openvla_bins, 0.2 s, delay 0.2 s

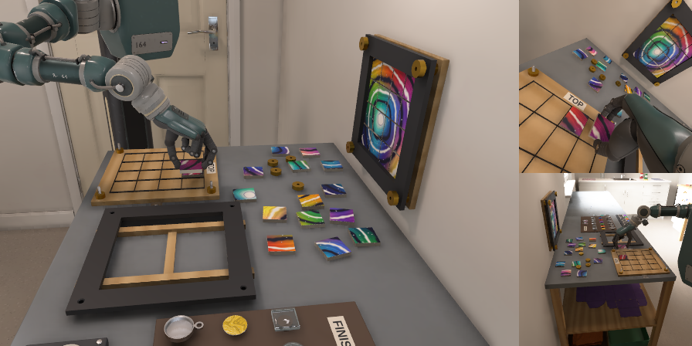R -154 -24 884, -1 89 46, 99 -5 12, 43, tips 15 19 124, 24 77 125, 7 77 125, -10 43 56, -22 41 51. Base. Camera 452, 2 -89 -46

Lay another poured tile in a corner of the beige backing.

129 141 136 128 128 128 75 128 128 128 128 128 128 128 128 128 128 128 128 128 128 128 128 128 128
